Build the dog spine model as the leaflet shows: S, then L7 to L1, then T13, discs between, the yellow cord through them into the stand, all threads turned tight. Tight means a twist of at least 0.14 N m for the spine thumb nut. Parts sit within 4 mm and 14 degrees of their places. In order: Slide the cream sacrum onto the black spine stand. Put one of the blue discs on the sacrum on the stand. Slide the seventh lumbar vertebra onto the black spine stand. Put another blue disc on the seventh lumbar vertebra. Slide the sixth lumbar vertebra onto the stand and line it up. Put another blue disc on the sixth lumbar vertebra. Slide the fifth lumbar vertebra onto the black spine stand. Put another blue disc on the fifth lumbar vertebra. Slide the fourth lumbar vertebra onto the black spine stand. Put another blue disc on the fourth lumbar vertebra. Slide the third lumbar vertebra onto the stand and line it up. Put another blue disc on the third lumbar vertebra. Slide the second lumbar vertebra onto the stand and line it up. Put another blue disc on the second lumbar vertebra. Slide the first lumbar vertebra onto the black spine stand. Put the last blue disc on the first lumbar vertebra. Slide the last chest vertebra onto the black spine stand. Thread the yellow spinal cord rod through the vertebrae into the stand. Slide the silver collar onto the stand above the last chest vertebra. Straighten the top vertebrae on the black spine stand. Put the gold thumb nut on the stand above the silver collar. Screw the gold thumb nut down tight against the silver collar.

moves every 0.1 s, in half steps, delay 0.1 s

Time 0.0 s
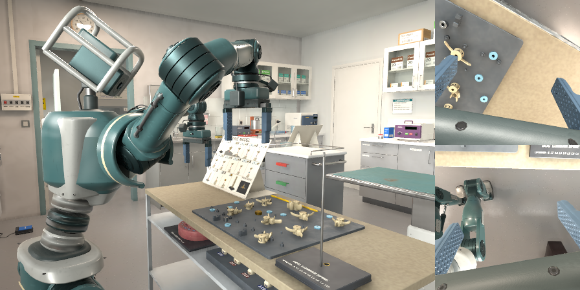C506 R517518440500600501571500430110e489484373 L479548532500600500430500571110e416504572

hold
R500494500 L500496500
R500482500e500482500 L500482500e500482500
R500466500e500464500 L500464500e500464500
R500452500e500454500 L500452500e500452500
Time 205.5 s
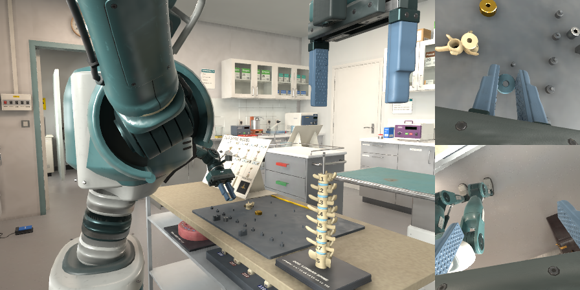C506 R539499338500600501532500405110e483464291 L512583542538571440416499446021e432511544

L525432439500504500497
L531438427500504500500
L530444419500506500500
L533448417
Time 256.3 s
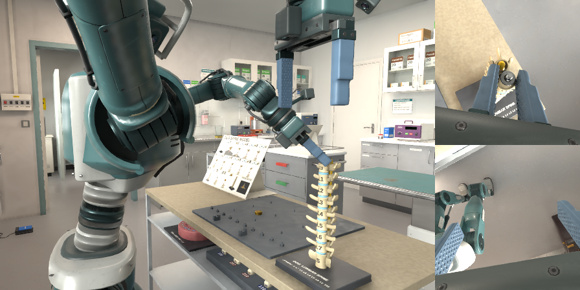C506 R531499354500600501533500406110e476465306 L562529422570571490485501401021e503477499

L500498500500494500500
L500498500500486500500
L500498500500478500500
L498500501500474500500
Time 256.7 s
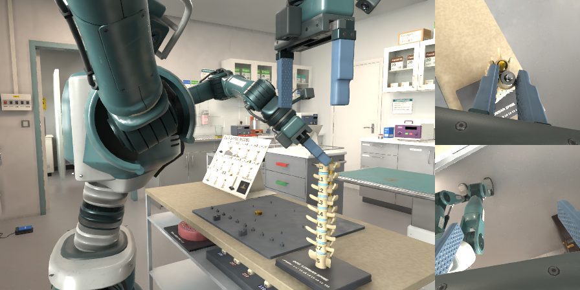C506 R531499354500600501533500406110e476465306 L562529422570571492488501401021e503477497

L500500503500474500500
L501502502500476500500
L501502502500482500500
L500502500500488500500
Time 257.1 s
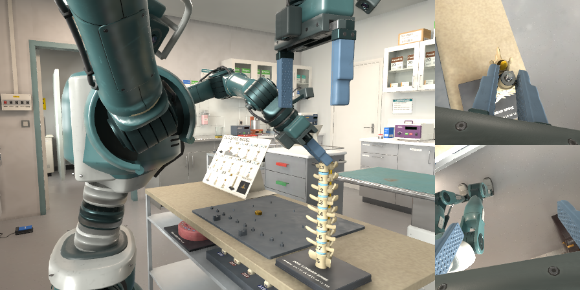C506 R531499354500600501533500406110e476465306 L562529422571571506508501400021e504476491

hold
L500500500500498500500
hold
hold
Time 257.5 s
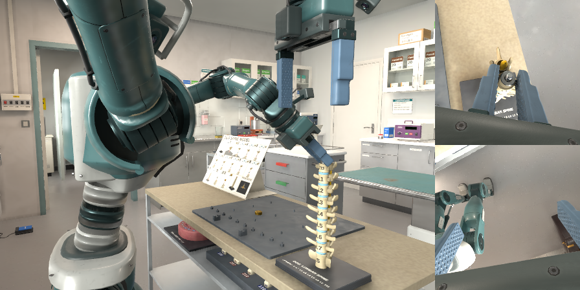C506 R531499354500600501533500406110e476465306 L562529422570571510513501401021e504476489

L500500500500500500511
hold
hold
hold
L489492499
